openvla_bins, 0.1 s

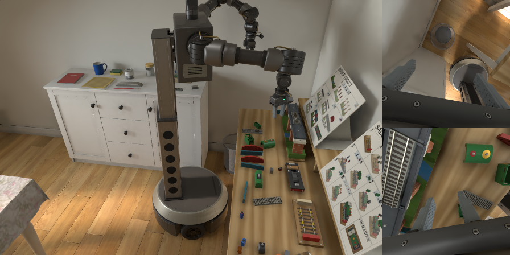R 476 -69 1512, 4 84 54, -89 27 -37, 43. L 412 -508 1973, 3 84 54, 7 54 -84, 110. Base. Camera 1716, -3 -84 -54

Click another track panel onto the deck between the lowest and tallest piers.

115 132 137 127 106 113 99 128 128 128 128 128 128 255 128 128 128
